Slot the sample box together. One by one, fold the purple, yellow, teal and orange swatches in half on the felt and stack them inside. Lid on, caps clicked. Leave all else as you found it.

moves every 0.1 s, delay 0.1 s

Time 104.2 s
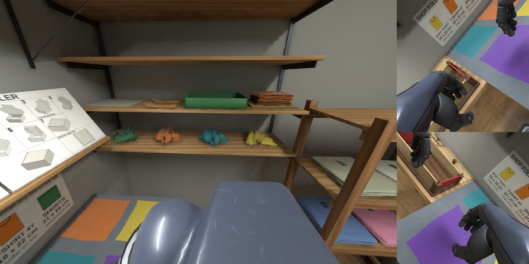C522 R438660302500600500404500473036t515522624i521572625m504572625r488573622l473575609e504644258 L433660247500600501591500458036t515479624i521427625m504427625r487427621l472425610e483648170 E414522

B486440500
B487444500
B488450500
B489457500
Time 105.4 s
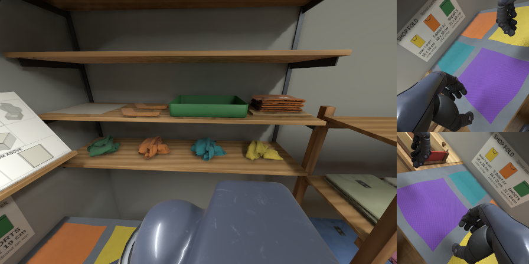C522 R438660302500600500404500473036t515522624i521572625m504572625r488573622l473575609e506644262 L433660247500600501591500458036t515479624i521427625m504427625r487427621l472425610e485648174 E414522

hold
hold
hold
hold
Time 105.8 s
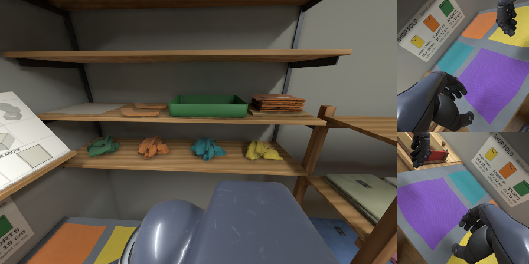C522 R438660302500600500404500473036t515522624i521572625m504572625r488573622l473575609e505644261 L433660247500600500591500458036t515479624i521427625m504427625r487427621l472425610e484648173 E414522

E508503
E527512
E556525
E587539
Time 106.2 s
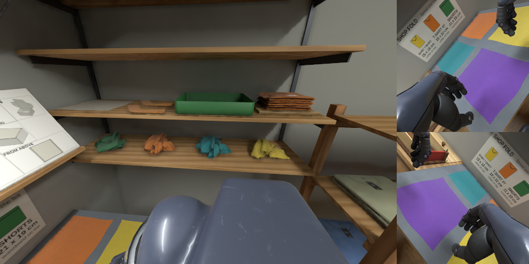C523 R443659306500600500402500479036t515522624i521572625m504572625r488573622l473575609e507644261 L435659251500600501588500453036t515479624i521427625m504427625r487427621l472425610e481647175 E418524

E616551
E638561
E652567
E658570
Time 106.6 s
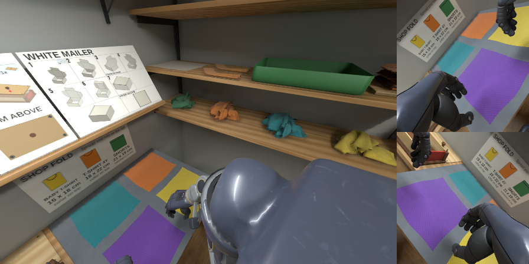C536 R488654324500600500404500529036t515522624i521572625m504572625r488573622l473575609e523638253 L454654280500600501554500416036t515479624i521427625m504427625r487427621l472425610e458642191 E446536

E654568
E642563
E621554
E594541
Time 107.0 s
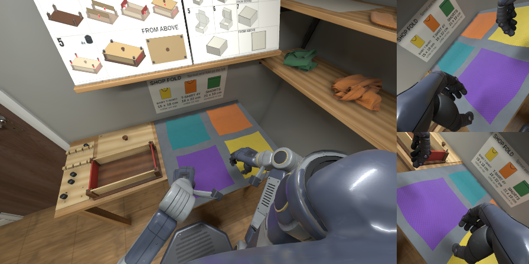C553 R549648313500600500442500582036t515522624i521572625m504572625r488573622l473575609e533632236 L496648299500600500492500400036t515479624i521427625m504427625r487427621l472425610e444636226 E484553

E561527
hold
hold
hold
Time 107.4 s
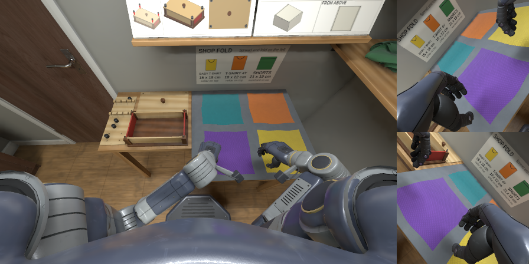C560 R569646298500600500466500594036t515522624i521572625m504572625r488573622l473575609e533630228 L514646299500600500465500406036t515479624i521427625m504427625r487427621l472425610e445634242 E500560

hold
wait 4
Re497500503
hold
R500500499t500503500i500497500m500497500r500497500l500497500e495500505 L500500499t500497500i500503500m500503500r500503500l500502500
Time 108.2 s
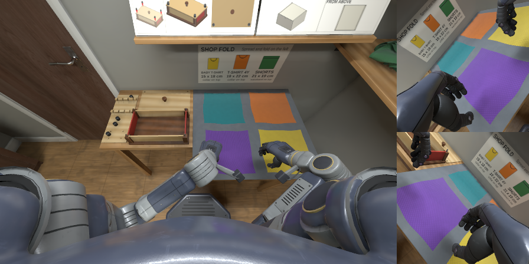C560 R569646298500600500467500594036t515522624i521572625m504572625r488573622l473575609e533630228 L515646299500600500465500406036t515479624i521427625m504427625r487427621l472425610e445634243 E500560

R498506499t500507499i500496499m500498499e492498502 L500506499t501493499m500502500l500503500
R497513500t500502500i500497500m500497500l500498500 L500513499t500497500m500503500r500502500l500501500
R496522500501500500500t500508499i500496499m500497499 L500522499501500500500t500492498i500504499m500502499r500501500l500501500
R495529500t500498501i500500501m500499501 L500529499t500502500i500501500m500501500
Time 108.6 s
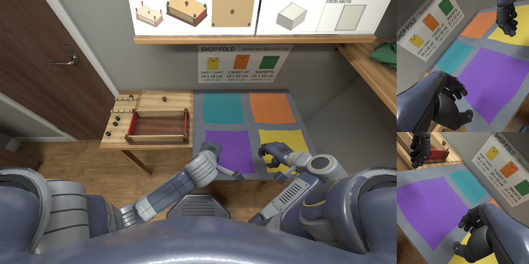C560 R569648298500600500467500594028t515526624i521569625m504570625r488570622l473572609e530629229 L515648299500600500465500406029t515474624i521430625m504430625r487430621l472428610e443634242 E500560

R494532500501500500500i500501500 L500532499501500499500
R494532501502500500500 L500532500501500499500t500504501
R494532501 L501532500
R495531501m500500499e488494500 L501532500501500500500
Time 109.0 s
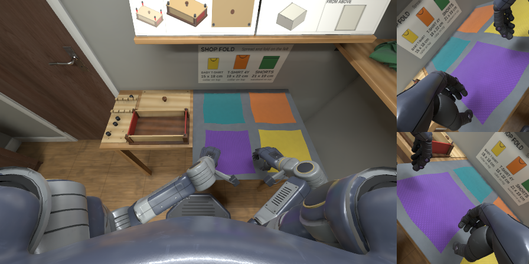C560 R567662299500600502467498594029t515525624i521569625m504569626r488570622l473572609e524626224 L515662299501600502465502406029t515475624i521431625m504431625r487430621l472428610e438633240 E500560

R496526500501500501500e487496506 L501526499502500500500
R497519500e491497504 L500519499
R497512500501500500500e496499501 L500513499
R499508499 L500509499
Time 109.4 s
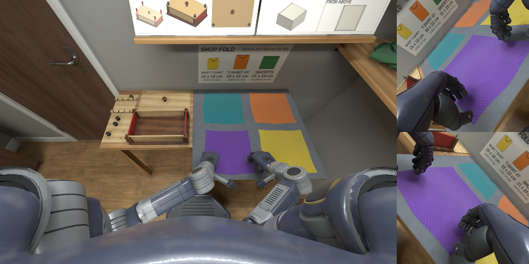C560 R565674299499600503467497594030t515524625i521569625m504569625r488570622l473572609e520624225 L516674299501600503465503407030t515476624i521431625m504431625r487430621l472428610e435633238 E500560

R500509499 L500509499
R500512499 L500511499
R500511499 L499510500
R500508499 L500508500
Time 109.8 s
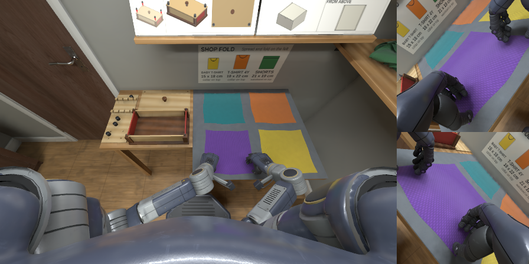C560 R565678299499600503467497594030t515524625i521569625m504569625r488570622l473572609e520624225 L516678299501600503465503407030t515476624i521431625m504431625r487430621l472428610e435633238 E500560

L500504499
R500502499
hold
Rt499500500
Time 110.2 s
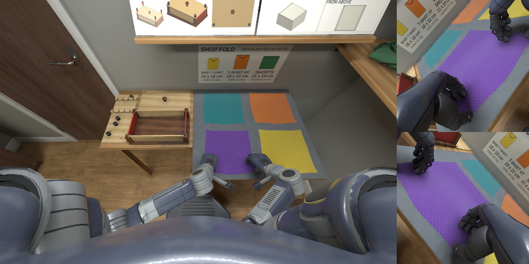C560 R565680300499600503467497594030t516524624i521569625m504569625r488570622l473572609e520624225 L516680299501600503465503407029t515475624i521431625m504431625r487430621l472428610e435633239 E500560

Rt499502500i500498500m500498500r500498500l500498500 Lt501499500i500501500m500502500r500502500l500502500
Rt500506499m500499500r500495500l500495500 Lt501496499i500503499r500506500l500507500
Rt501514497i500494499m500497500l500495500 Lt501489498i499506499m500503499r500506500
Rt502523493i499490497m500495498r500496500l500496500 Lt502482495i499509497m500504498r500505500
Rt499498500i500500501m500500501r500502500l500502500 Li500507498
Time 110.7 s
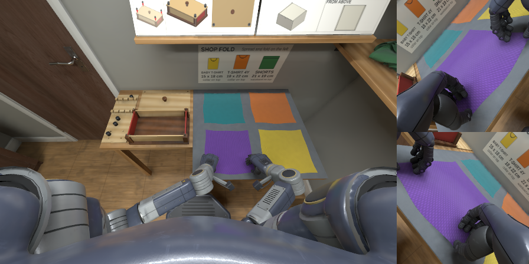C560 R565680299499600503467497594019t516532623i521565625m504567625r488565622l472568609e520624225 L516680299501600503465503407021t515470623i521435625m504433625r487435621l472434610e435633239 E500560

Lt499508502i500496501m500499501r500496500l500496499
Rm500503501 Lt499514504
Rt500492502i500504501m500502501 Ll500496500
Rt500498501i500498500m500499500r500493500l500493500 Lt500503501i500499500m500499500r500505500l500504500
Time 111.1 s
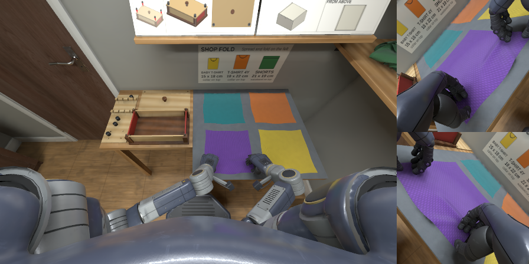C560 R565680299499600503467496594022t515530623i521566626m504567625r488568622l472570609e520624225 L516680299501600503465504407019t515468623i521434625m504433625r487433621l472431609e435633238 E500560

Rt501505499i500495498m500497499 Lt500496500i500503500m500501500l500506500
Rt501510498i500492498m500495499 Lt501491498i500505499m500503499
Rr500497500l500497500 Lt501490497i500506499m500503499
Rt500495502i500504501m500501501r500505500l500505500 Lt500506501i500498500m500501500r500496500l500496500
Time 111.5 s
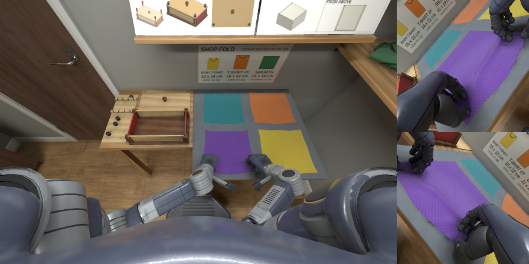C560 R565680299499600503467497594012t515535622i521560624m504564625r488561622l472563609e520624225 L516680299501600503465503407014t516465623i521437625m504435625r487438621l472436609e435633238 E500560

Li500497501m500499501
Rt499493502i500504501m500501501r500501500l500502500 Lt499508503i500498501m500501501r500498500l500498500
Rt499494501r500500499l501500500 Lt500498500i500502500m500501500r500504500l500504500
Rr500499500l500499500 Lt501489497i500507498m500503499l500505500
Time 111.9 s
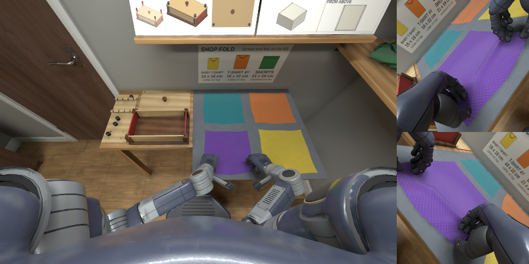C560 R565680299499600503467496594016t515533623i521564625m504565626r488564622l472567609e520624225 L516680299501600503465504407017t516467623i521436625m504436625r487435621l472433609e435633238 E500560

Rt500494501 Lt501485495i500509497m500504498r500505500l500505500
Rt500498501i500498500m500498499r500499500l500498500 Lt499504502i500500501m500502501r500499500l500499500
Rt501506499i500496499m500497499r500495500l500495500 Lt499503501i500498501m500501500r500502500l500502500
Rt502518494i500490497m500494498 Lt499511504i500496502m500499501r500498500l500498500
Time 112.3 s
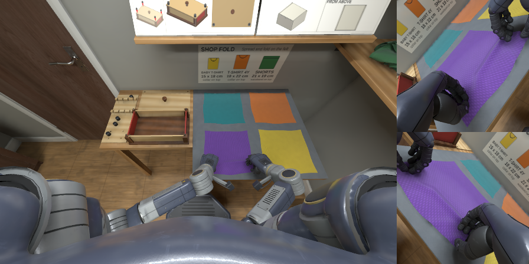C560 R565680299499600503467496594016t515532624i521563625m504563625r488564622l472565609e520624225 L516680299501600503465503407005t516460622i521441624m504439625r487439621l472437609e435633238 E500560

Rt503527489i499486495m500492497r500496500l500496500 Lt500507502i500498501
Rt502520492i499490497m500494498r500497500 Lt500508502
Rt499491504i500504502m500502502r500499500 Lt500508502i501498501
Rt501496502i500498499m500501501r500497500l500498500 Lt500501500i500501500r500505500l500505500
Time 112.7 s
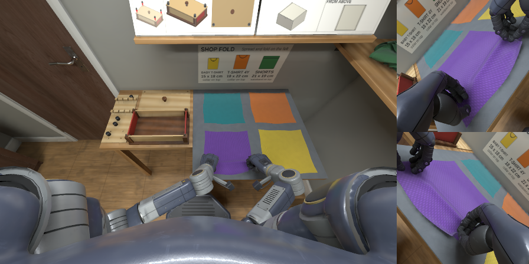C560 R565680299499600503467497594000t515548619i520558624m504557623r488558622l472560609e520624225 L516680299501600503465504407011t515465624i521439625m504438625r487438621l472436609e435633238 E500560

Rt502506498i500492498m500497500r500497500l500497500 Lt500493498i500505498m500502499
Rt501507497i500494498m500497499r500497500l500497500 Lt501486495i499508497m500504498r500505500
Rt500503499i500497500m500499500 Lt502484494i500508497m500504498
Rt501505499i500495499m500499500r500498500l500498500 Lt502481492i500509497m500505498
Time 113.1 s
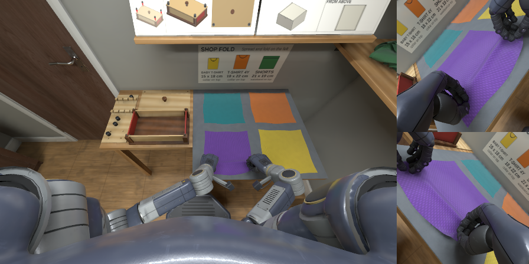C560 R565680299499600503467496594000t516546620i521556624m504556624r488555622l472557609e520624225 L516680299501600503465503407000t516457621i520444623m504440624r487443622l472441609e435633238 E500560

Lt503479489i500512495m500506498
Rt501504499 Lt499511505i500497502m500498502r500498500l500498500
Rt500501500i500497499r500499500l500498500 Lt500506503i499500500m500497502r500501500l500502500
Rt501505498i499494498m500498500r500499500 Lt501496499i499506499m500500501r500502500
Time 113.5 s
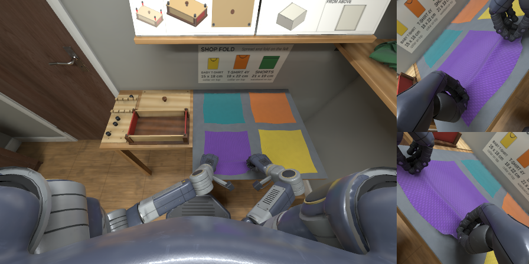C560 R565680299499600503467496594000t516546621i521555624m504555624r488554622l472556609e520624225 L516680299501600503465503407000t515454621i521444624m504443624r487443621l472440609e435633238 E500560

Rt501506498 Lt500504502i500498501m500498501
Rr500499500 Lt501494498i500502499m500501499r500502500l501502500
Rm500498499r500499500 Lt500507503i500499501m500500501r500499500l500499500
Rt502513494i500490496m500496498l501499500 Lt500501502i500502501m500503501r500505500l500505500
Rt504524487i499484493m501493497r500499500 Li500501501
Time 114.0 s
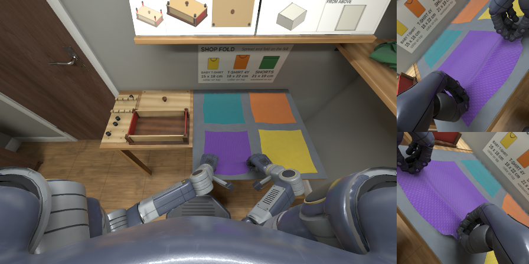C560 R565680299499600503467496594000t515547621i521555624m504554624r488552622l472554609e520624225 L516680299501600503465503407000t515457623i521445624m504442625r487445622l472443609e435633238 E500560

Lt500499501i500504500m500504500
Ri499483493m500493497 Lt500497500i500505500m500505500r500505500l501505500
Rt505522487i499482492r500499500l500499500 Lt500496500m500505500
Rm500493497 Li500507499m500505500
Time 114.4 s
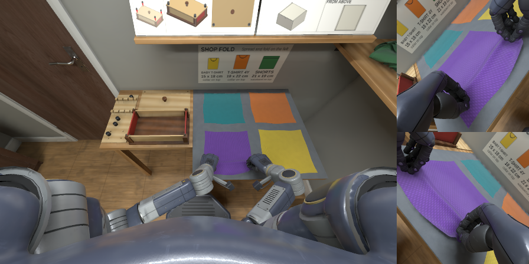C560 R565680299499600503467496594000t515552619i523554624m504551623r488552622l473553609e520624225 L516680299501600503465504407000t515457625i521446626m504447625r487451622l472449609e435633238 E500560

Rt505519489m501494497r500498500l500498500 Li500507498m500506500
Ri501481492l500499500 Lt501491497i499508497m500503499
Lt502477490i498515494m500506496
Lt505462481i497523489m501511494
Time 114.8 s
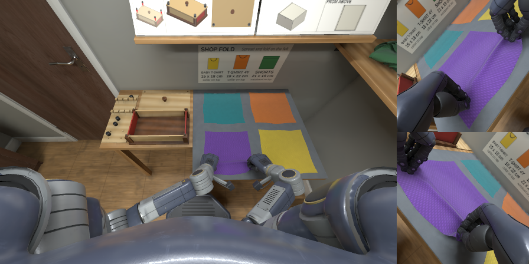C560 R565680299499600503467496594000t514553619i521555625m504552623r488550622l473552609e520624225 L516680299501600503465504407000t515456625i521448626m504451626r487453622l473451609e435633238 E500560

Rm501493497 Lt505462479i497524488m501511494
Ri496484493 Lt506464481
hold
Rl500499500
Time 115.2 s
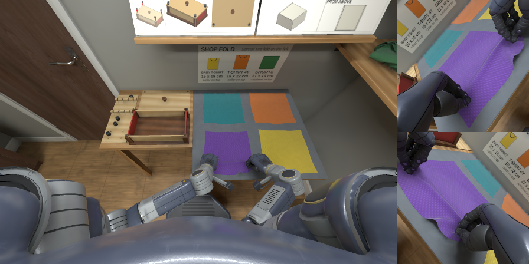C560 R565680299499600503467496594000t515554619i524552625m505551624r488549622l473552609e520624225 L516680299501600503465504407000t515451624i522448626m506451625r487453622l473451609e435633238 E500560

Ri496484492
Rt504519489
hold
hold
Rt504519488r500499500
hold
Rm500492496
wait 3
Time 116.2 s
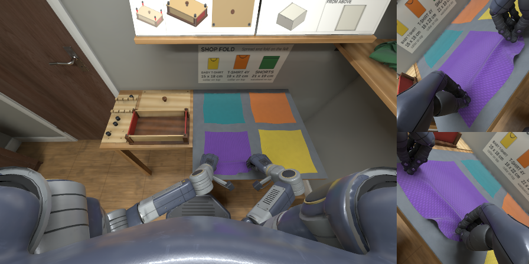C560 R565680299499600503467496594000t514554619i523552625m504551624r488549622l472551609e520624225 L516680299501600504465504407000t515451624i522448626m506451625r487453622l473451609e435633238 E500560

hold
hold
Rm501493497
hold
hold
hold
hold
hold
hold
hold
hold
hold
hold
hold
hold
hold
hold
Rt505518489
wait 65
R500498500 L500499499
R500496500 L500497499
R500496499
R500498499 L500498500
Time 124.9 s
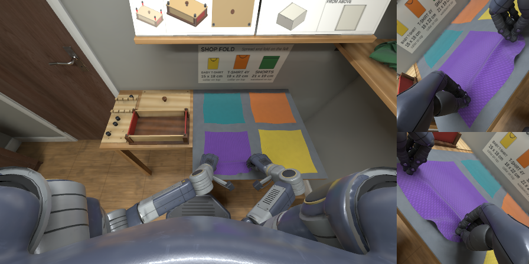C560 R565680299499600503467497594000t514555618i523552625m503551624r488549622l472551609e520624225 L516680299501600503465503407000t515451624i523448626m506451625r487453622l473451609e435633238 E500560

hold
L500500499t500503501i499504499m498498500r500498500l500499500
Lt499507500i499501500m497497501r500496500l500496500
Lm497497501
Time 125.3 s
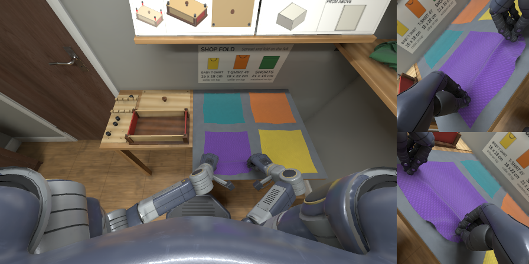C560 R565679299499600503467497594000t514555618i523552625m503551624r488549622l472551609e520624225 L516679299501600503465503407000t515452624i523447626m506451625r487453622l473451609e435633238 E500560

Rr500502500l500501500 Lt499505499i500502500
Rt503511493i498488495m501495497l500502500 Lt500499498i500503499m499499500
Rt502504497i498492497m501497498r500502500 Lt500498499i500501500
Rt500496501i499497500m501499500 Lt501496498i500502499m500501499
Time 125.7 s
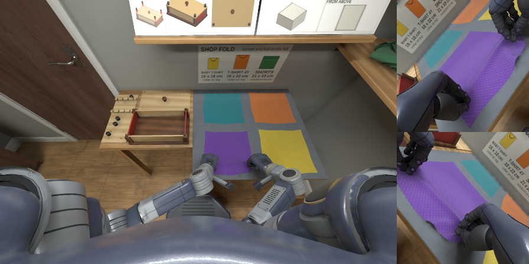C560 R565679299499600503467496594000t514555618i523552625m503551624r488550622l472551609e520624225 L516679299501600503465503407000t514458623i522449626m503449626r487449622l473447609e435633238 E500560

R500498499t499488503i498501501m500502501 L500498499t501497499
R500496499 L500496499
R499494499i499500501m500502501 L500493499m501501500
R499491499 L499491500
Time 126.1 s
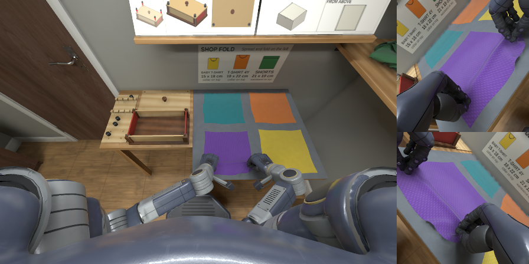C560 R565678299499600503467496594000t515550619i523554626m504550624r488551622l472553609e520624225 L516679299501600503465503407000t513458623i522451625m503449625r487449622l473447609e435633238 E500560

R500490499t499494502 L499490500m501502500
R500490499i500499499 L500489499
R500491499t501512495i499492496m500496498 L500490499m500502499
R500493499t503525488i498485492m501493496 L500493500t501497499
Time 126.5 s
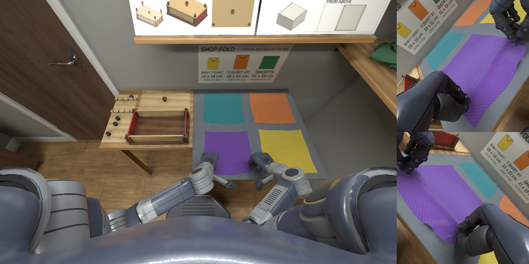C560 R565674299499600503467496594000t514543621i522554627m504552625r488551622l472553609e520624225 L516675299501600503465503407000t513458623i522451625m504450626r487449622l473447609e435633238 E500560

R500496500t504529484i498485491m501491495 L500496500i500499501
R500498500t503519491i498491495m501494497
Rt502509496i500496498m500496498 L500499499
Rt503500500i504500501m500497499 Lt501497499
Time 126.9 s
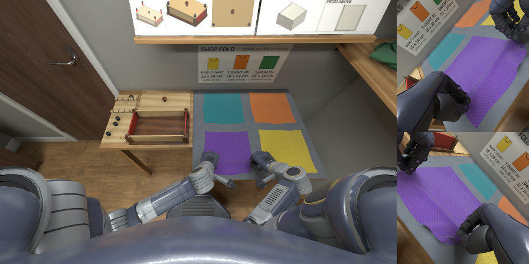C560 R565672299499600503467496594000t511549619i518551624m504554625r488551622l472553609e520624224 L516673299501600503465503407000t513458623i522449626m504450626r487449622l473447609e435633239 E500560

Rt501492502i501504502m500499500
Rm500499500 Lt500497499
Rt500494501
R501500499 L500500500
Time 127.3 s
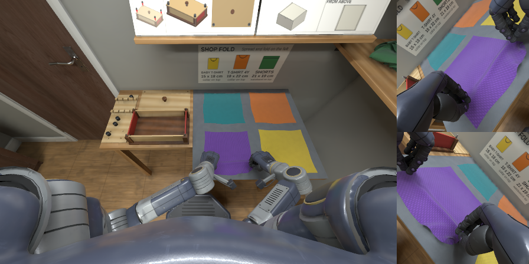C560 R565672299499600503467496594000t513545621i523554626m504553626r488551622l472553609e520624225 L516672299501600503465503407000t513457623i523449626m503450626r487449622l473447609e435633239 E500560

Rt501513495i499492496m500496498 Lt500497499
Rt504526488i498485492m500493496 Li499502499
Rt500493503i500499500m500498500 L500500499
Rt500491504
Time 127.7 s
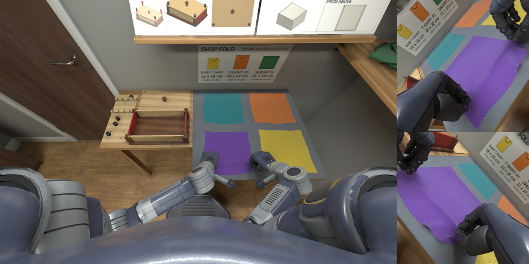C560 R565673299499600503467496594000t513547619i523551625m503552625r488551622l472553609e520624225 L516673299501600503465503407000t513457623i522449626m503450626r487449622l473447609e435633239 E500560

R499499500t500483503i499509502m500508500r500510500l500510500 L500499500t500498500i500501500m500501500r500499500l499499500
R499498504500499500500t500480502i501515502m500515501r500515500l499517500 L500498504500502499500t500510502i501490502m500492501r499489502l497489502
R500497509500497500500t500476500i500524500m500524500r500525501l500522500 L499496509500503499500t500530503i501471503m499473502r499471502l497474503
R500495515500495500500t500474501i500528500m501523500r500525500l499523501 L499495514500505500500t500541501i501461501m498465501r499461500l499468500
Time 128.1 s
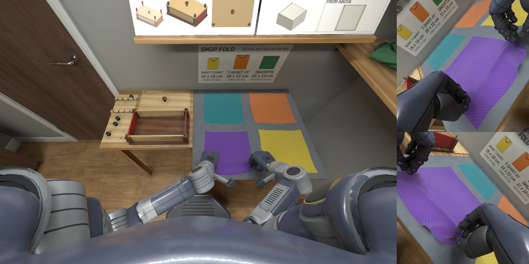C560 R565672300499600503466496594010t513533623i523558627m503558625r488558622l472561610e521625225 L516672300501600503464504407000t513458623i522447626m503448626r487447622l472445610e436633239 E500560

R500493519500494500500t501475501i498522500m501523500r500526500l499522499 L499493519500506500500t500533499i499472499m501467499r501470498l502472496
R501492520499494500500i499518499m500518500l501518498 L499493520500506500500t501518498i498483497l503484496
R501492520499494500500t501491500i499510499m500512500r500511499 L499492520500506500500r501494499l502490497
R500493520500494500500 L499493520500506500500l500493498
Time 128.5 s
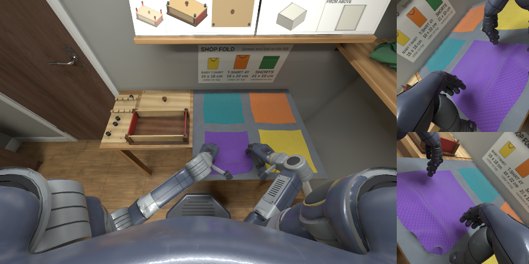C560 R565670308499600502459497591068t514504624i522587627m504586626r487589622l471589609e530629228 L515670308502600503456503410071t513497624i522411627m503410626r487409622l472413610e439633239 E500560

R500493520500494500500t501500500l500502499 L499493520500506500500m500499499r500499500l500497499
R500492520500494500500i499500499 L498493520500506500500
R500493520500494499500 L498493519500507500500t501500500
R500495520501494499500 L498495519500506500500
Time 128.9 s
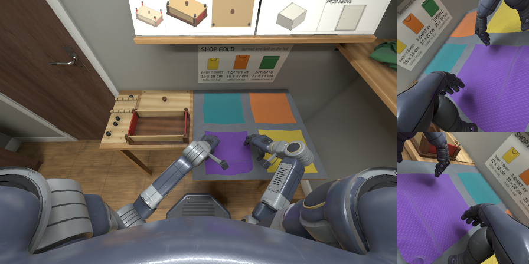C560 R565667317499600501450498587076t515501624i521593626m504592626r487593621l472594607e541633234 L515667317502600502448503415077t514499624i521407626m504408625r487407622l472406608e445634242 E500560

R500498520500494500500 L498498520500506500500
R500500520500495500500 L498501520500505500500
R500502519501496500500 L499502519500504500500
R500505519501496500500 L499504519500504500500
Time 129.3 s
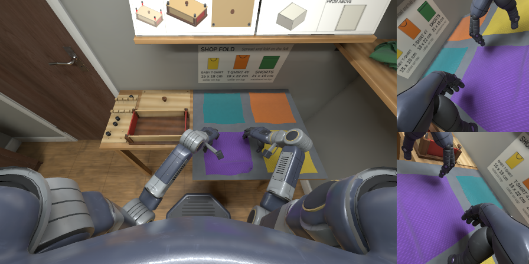C560 R566666326499600501443499582075t515502624i521592625m504592626r487593621l472594607e551634240 L514666326502600502440502420077t515499624i521407626m504408625r487407622l472406607e450634246 E500560

R500506519500496500500 L498507519500504500500
R500507519500496500500 L498508519500504500500
R499507520501496500500 L498507519501504500500
R500508520501496500500 L499507519501504500500
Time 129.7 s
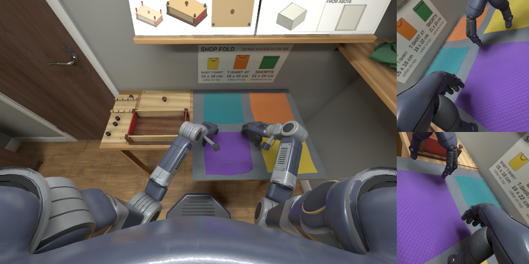C560 R566669335499600501438499578075t515502624i521592625m504592626r487593621l472594607e558634247 L514669335501600501435501424077t515499624i521407626m504408625r487407622l472406607e455633251 E500560

R500508519501496500500 L499508519500504500500
R500507519501496500500e518495516 L498508519500504499500
R500507519500496500500 L498507518501504499500
R501505514500497500500 L498505514501503500500
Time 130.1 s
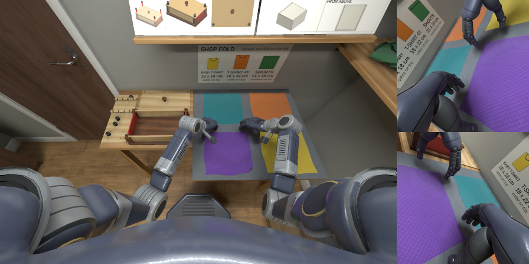C560 R566673344499600501433498574075t515502624i521592625m504592626r487593621l472594607e565632253 L514673343502600501430502428077t515499624i521407626m504408625r487407622l472406607e460632257 E500560

R499504509 L499504510
R499504504501499500500 L499505504500501500500
R499506501 L499506500
R499510499 L499510499
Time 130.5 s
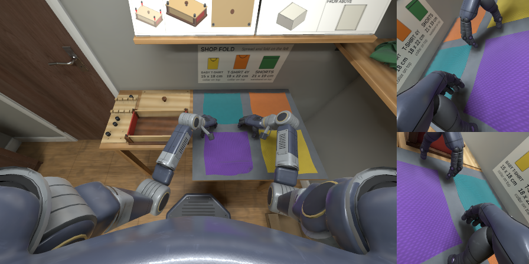C560 R566675349499600501431498572075t515502624i521592625m504592626r487593621l472594607e569630258 L513675348502600501428502431077t515499624i521407626m504408625r487407622l472406607e461630260 E500560

R499512499 L499512499
R499510499 L499510499
R499506499 L500507499
hold
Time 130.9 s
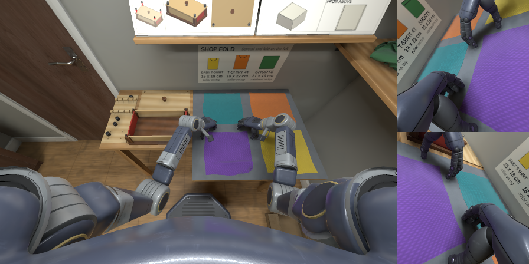C560 R566680349499600501430498572075t515502624i521592625m504592626r487593621l472594607e568631258 L513680348502600501428502431077t515499624i521407626m504408625r487407622l472406607e461630261 E500560

R500502499 L499502499
L499502499
hold
Rt500502500i500498500r500498500l500498501 Lt500497500i500503499m500502500r500502500l500502501
Rt500508501i500495501m500498500 Lt500493501i500501500m500501500
Rt500514501i500492501m500497500 Lt501485500i500504500m500504500
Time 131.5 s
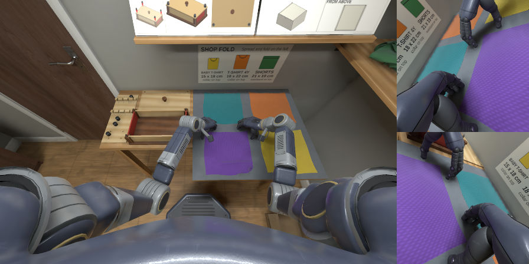C560 R566680349499600501430498572076t515501624i521592625m504592625r487593621l472594607e569630258 L514680349501600501428502431077t515500624i521408626m504408625r487407622l472406608e462630261 E500560

Rt500517500i500493500m500496499 Lt500497500i500501500m500501500
R499502499t500515500m500497500 Lt500498500i500501500
Rt500516499i500495500m500496500r500497500l500498501 Lt500499500m500501500r500502500l500501501
Rt500495500i500505500m500500501 Lt500499501i500501500
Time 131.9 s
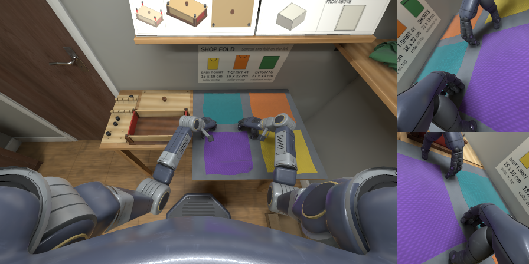C560 R566680349499600501430499572061t515510625i521583625m504588625r487591621l472592608e569630259 L514680349501600501428502431070t515495624i521411626m504410625r487409622l472408608e462630262 E500560

Rt500493500m500501500r500498500
Rt500490500
Rt500490500 Lt500498500
Rt500491499
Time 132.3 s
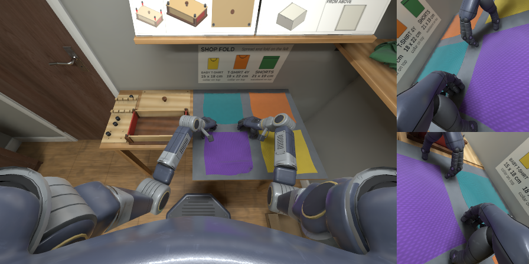C560 R566680349499600501430499572064t515509625i521588626m504588625r488589621l472590609e569630258 L514680349501600501428502430069t515496625i521411625m504411625r487411622l472409609e462630261 E500560

R500499499500500500500t500493499 L500500499500500500500
Rt500494499
Rt500499500
Rt500504500 L499499499
